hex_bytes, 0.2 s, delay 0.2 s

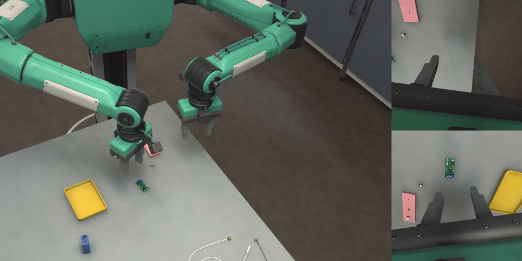R -89 948 783, 0 100 0, -57 0 -82, 46. L 82 924 892, 0 100 0, 93 0 36, 60. Camera 1030, 6 71 70, 100 -9 0

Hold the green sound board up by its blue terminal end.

8227C48AE8187FC8829578017F180180080080074A
